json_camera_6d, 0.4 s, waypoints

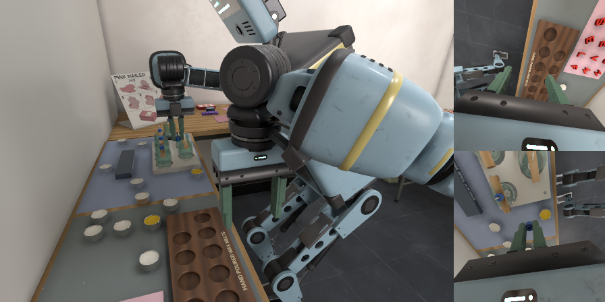R -157 -47 801, 2 92 40, 96 -12 24, 14. L 39 97 391, 2 92 40, -96 12 -24, 70. Base. Camera 408, -2 -92 -40
{"right": {"position": [-0.157, -0.047, 0.801], "rotation": [-0.274, -0.376, 0.885, 0.962, -0.124, 0.245], "gripper": 0.014}, "left": {"position": [0.039, 0.097, 0.391], "rotation": [0.272, 0.378, -0.885, -0.962, 0.122, -0.243], "gripper": 0.070}, "base": [0.000, 0.000, 0.000]}

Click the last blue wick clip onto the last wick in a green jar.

{"right": {"position": [-0.156, -0.096, 0.883], "rotation": [-0.274, -0.381, 0.883, 0.962, -0.129, 0.242], "gripper": 0.007}, "left": {"position": [0.039, 0.097, 0.391], "rotation": [0.272, 0.377, -0.885, -0.962, 0.122, -0.243], "gripper": 0.070}, "base": [0.000, 0.000, 0.000]}
